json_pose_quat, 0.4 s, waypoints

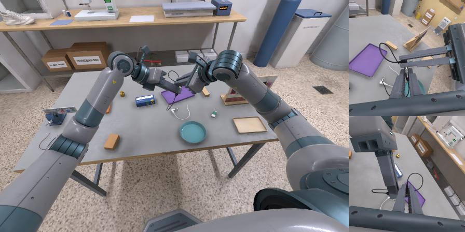R 632 -198 1018, 71 33 -62, 64 -65 39, 9. L 606 -184 993, 5 -77 -63, -74 -45 49, 12. Camera 131 -25 1388, 63 -19 -75, -29 -96 0
{"right": {"position": [0.632, -0.198, 1.018], "rotation": [0.020, 0.798, 0.415, 0.436], "gripper": 0.009}, "left": {"position": [0.606, -0.184, 0.993], "rotation": [0.382, 0.829, -0.359, 0.193], "gripper": 0.012}}

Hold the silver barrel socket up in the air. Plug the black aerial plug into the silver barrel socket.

{"right": {"position": [0.636, -0.202, 1.021], "rotation": [0.019, 0.798, 0.418, 0.433], "gripper": 0.000}, "left": {"position": [0.607, -0.186, 0.995], "rotation": [0.382, 0.827, -0.362, 0.198], "gripper": 0.000}}
